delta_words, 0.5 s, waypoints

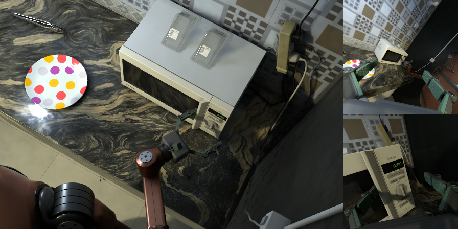R 234 1429 540, 83 4 55, 55 0 -83, 138. L -600 1214 473, 95 7 30, 31 -32 -90, 138. Camera 1601, 6 92 38, 100 -7 0

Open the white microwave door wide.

R left 5 near 45 cw 2 L right 4 up 1 near 2 tipaway 0
